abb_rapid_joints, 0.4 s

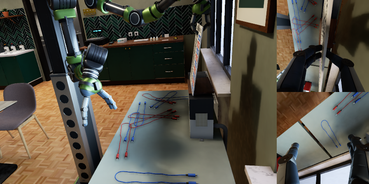R joints 46 -3 121 -34 -95 -115, 317 -540 324, 15 -6 -99, 47 89 2, 126, tips 0 -75 146, 12 74 147, -12 74 147. L joints -25 61 57 -14 -87 -158, 734 -64 551, -10 0 -99, 99 0 -10, 0, tips 0 8 144, 12 -8 146, -12 -8 146. Torso joints 835. Base. Camera 651 -1210 679, -22 91 -36, 97 19 -11
T_ROB_R: MoveAbsJ [46.1,-3.4,121.3,-34.0,-94.7,-115.0], vmax, fine, tool0;
T_ROB_R: g_MoveTo 126.1;
T_ROB_R: Set_thumb [0.0,-74.9,145.6];
T_ROB_R: Set_index [11.5,73.6,146.7];
T_ROB_R: Set_middle [-11.5,73.6,146.7];
T_ROB_L: MoveAbsJ [-25.1,61.5,57.3,-14.0,-87.3,-158.0], vmax, fine, tool0;
T_ROB_L: g_MoveTo 0.0;
T_ROB_L: Set_thumb [0.0,7.7,143.6];
T_ROB_L: Set_index [11.5,-7.9,145.8];
T_ROB_L: Set_middle [-11.5,-7.7,146.0];
Set_torso [834.9];
Set_base [0.0,0.0,0.0];

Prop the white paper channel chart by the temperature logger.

T_ROB_R: MoveAbsJ [46.1,-3.4,121.4,-34.0,-94.7,-115.0], vmax, fine, tool0;
T_ROB_L: MoveAbsJ [-24.6,64.1,51.2,-13.8,-83.6,-157.7], vmax, fine, tool0;
T_ROB_L: Set_thumb [0.0,-21.2,123.9];
T_ROB_L: Set_index [11.5,18.1,130.8];
T_ROB_L: Set_middle [-11.5,18.6,130.9];
Set_base [-0.1,0.0,0.0];
